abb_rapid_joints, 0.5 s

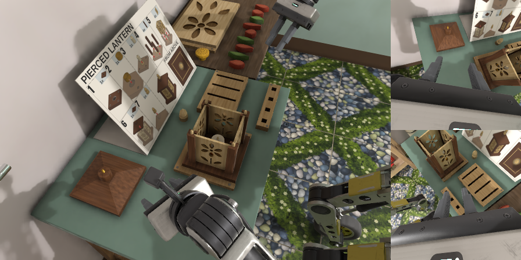R joints 78 75 -65 109 -71 66 -27, 460 -248 237, 34 56 -75, 86 -51 0, 26. L joints 49 38 -19 91 -121 81 -9, 602 258 209, 62 -37 -70, -51 -86 0, 58. Torso joints 367. Base. Camera 451 463 746, 20 -56 -80, -95 -31 -2
T_ROB_R: MoveAbsJ [77.6,74.8,-65.3,109.3,-71.1,65.8,-27.0], vmax, fine, tool0;
T_ROB_R: g_MoveTo 26.2;
T_ROB_L: MoveAbsJ [48.5,38.1,-19.2,91.1,-120.8,80.5,-9.2], vmax, fine, tool0;
T_ROB_L: g_MoveTo 57.8;
Set_torso [367.1];
Set_base [0.0,0.0,0.0];

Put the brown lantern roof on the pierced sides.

Set_base [60.0,0.0,0.0];
